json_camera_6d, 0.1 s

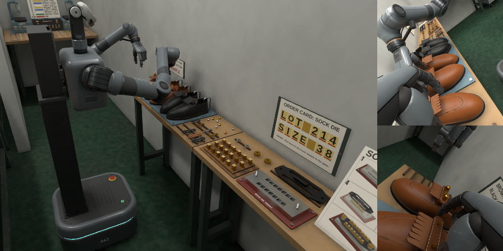R -152 -293 1816, -2 87 49, -39 -46 80, 58, tips 16 -4 123, 28 96 125, 6 44 75, -13 40 66. L -327 -415 1890, -2 88 48, -64 -38 67, 45, tips 17 -4 124, 27 -88 125, 6 -44 75, -13 -40 66. Base. Camera 1485, 3 -88 -48
{"right": {"position": [-0.152, -0.293, 1.816], "rotation": [-0.921, 0.173, -0.350, -0.390, -0.459, 0.798], "gripper": 0.058, "thumb": [0.016, -0.004, 0.123], "index": [0.028, 0.096, 0.125], "middle": [0.006, 0.044, 0.075], "ring": [-0.013, 0.040, 0.066]}, "left": {"position": [-0.327, -0.415, 1.890], "rotation": [-0.770, 0.297, -0.565, -0.638, -0.379, 0.670], "gripper": 0.045, "thumb": [0.017, -0.004, 0.124], "index": [0.027, -0.088, 0.125], "middle": [0.006, -0.044, 0.075], "ring": [-0.013, -0.040, 0.066]}, "base": [0.000, 0.000, 0.000]}

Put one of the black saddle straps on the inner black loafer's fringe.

{"right": {"position": [-0.151, -0.305, 1.808], "rotation": [-0.922, 0.171, -0.347, -0.386, -0.460, 0.800], "gripper": 0.058, "thumb": [0.017, -0.005, 0.123], "index": [0.029, 0.097, 0.125], "middle": [0.006, 0.044, 0.075], "ring": [-0.013, 0.040, 0.067]}, "left": {"position": [-0.327, -0.415, 1.890], "rotation": [-0.770, 0.297, -0.565, -0.638, -0.379, 0.670], "gripper": 0.045, "thumb": [0.017, -0.004, 0.124], "index": [0.027, -0.088, 0.125], "middle": [0.006, -0.044, 0.074], "ring": [-0.013, -0.040, 0.067]}, "base": [0.000, 0.000, 0.000]}
